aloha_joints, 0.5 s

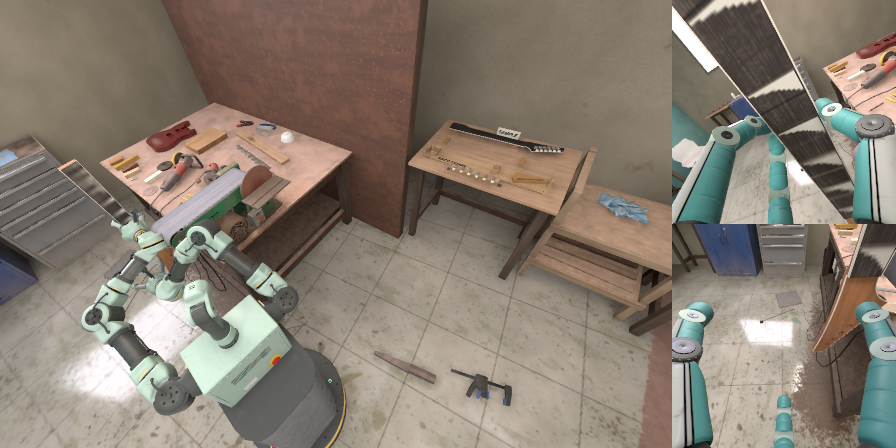R joints 134 -7 -127 108 -152 69 51, 582 111 1031, 89 21 -40, -2 -87 -49, 142, tips 0 -82 147, 72 41 146, -72 41 147. L joints 109 11 -80 85 52 -107 -159, 707 45 1264, 98 18 -1, 18 -98 2, 36, tips 0 43 149, 9 -15 148, -10 -15 148. Torso joints 244. Base. Camera -515 -75 2022, 52 -42 -75, -71 -69 -11
[1.897, 0.188, -1.397, 1.477, 0.914, -1.871, -2.782, 0.26, 0.000, 0.043, 0.149, 0.009, -0.015, 0.148, -0.010, -0.015, 0.148, 2.334, -0.122, -2.216, 1.889, -2.658, 1.213, 0.899, 1.00, 0.000, -0.082, 0.147, 0.072, 0.041, 0.146, -0.072, 0.041, 0.147, 0.244, 0.000, 0.000, 0.000]

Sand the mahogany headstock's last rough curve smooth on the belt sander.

[1.897, 0.188, -1.396, 1.478, 0.912, -1.871, -2.781, 0.15, 0.000, -0.003, 0.129, -0.002, 0.015, 0.134, 0.001, 0.015, 0.134, 2.335, -0.122, -2.216, 1.890, -2.658, 1.213, 0.899, 1.00, 0.000, -0.082, 0.147, 0.072, 0.041, 0.146, -0.072, 0.042, 0.147, 0.244, 0.000, 0.000, 0.000]
